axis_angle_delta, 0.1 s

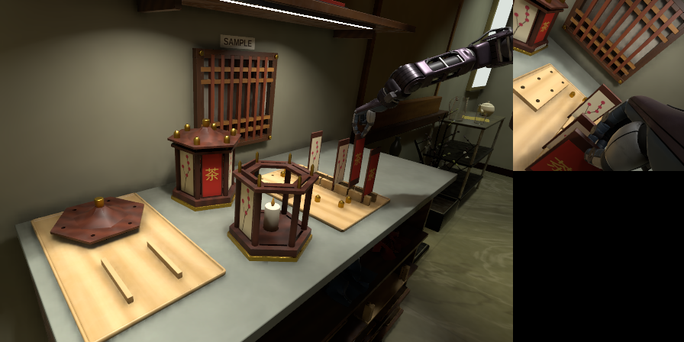R 404 -352 221, 0 0 -100, 96 -29 0, 0, tips 13 34 104, 20 47 105, 5 47 105, -8 34 50, -18 34 45. Base. Camera 264 618 446, 42 -82 -37, -88 -48 6

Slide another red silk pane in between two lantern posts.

position: 0.3 1.6 1.5; rotation: -0.07 0.03 1.00 5.6; gripper: 0.0; thumb: 0.2 1.3 -0.5; index: -0.1 -0.6 -0.2; middle: 0.0 -0.5 -0.2; ring: 0.0 0.0 -0.2; little: 0.0 0.0 -0.1
base: 0.0 0.0 0.0
